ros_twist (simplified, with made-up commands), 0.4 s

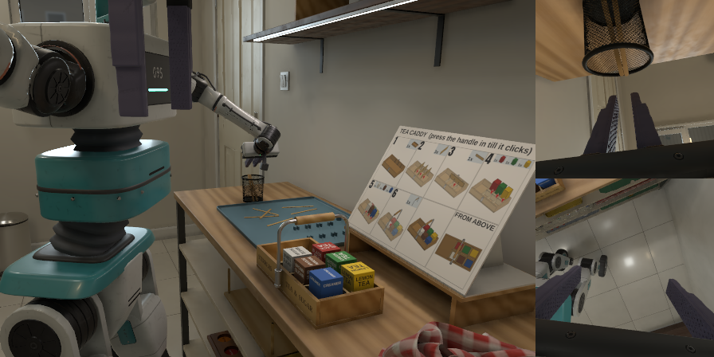R 288 -359 417, 0 0 -100, 0 -100 0, 128. L 207 789 144, -36 79 -50, -91 -42 0, 20. Base. Camera 454 -798 432, -11 97 -21, 99 11 1

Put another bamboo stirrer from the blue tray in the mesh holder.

right_twist: {linear: {x: 0.000, y: 0.000, z: 0.000}, angular: {x: 0.00, y: 0.00, z: 0.00}}
right_gripper: {position: 0.128}
left_twist: {linear: {x: 0.035, y: -0.049, z: 0.050}, angular: {x: -0.32, y: -0.19, z: 0.49}}
left_gripper: {position: 0.032}
cmd_vel: {linear: {x: 0.000, y: 0.000}, angular: {z: 0.000}}
